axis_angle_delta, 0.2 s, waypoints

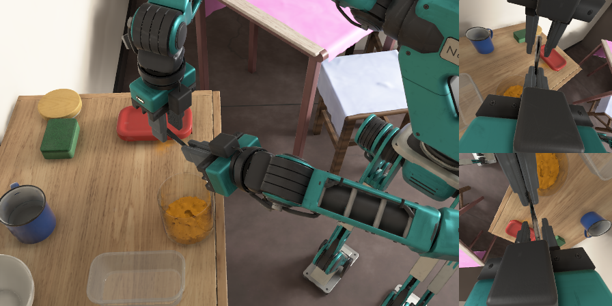R 477 -361 200, 0 -8 -100, 100 4 0, 27. L 475 -302 181, 3 -91 -42, -100 -3 0, 6. Camera 785 71 777, -46 -43 -78, -68 73 0

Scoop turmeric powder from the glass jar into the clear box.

right position: 0.0 -1.0 0.4; rotation: 1.00 0.00 0.00 8.8
left position: 0.0 0.0 0.0; gripper: 0.0
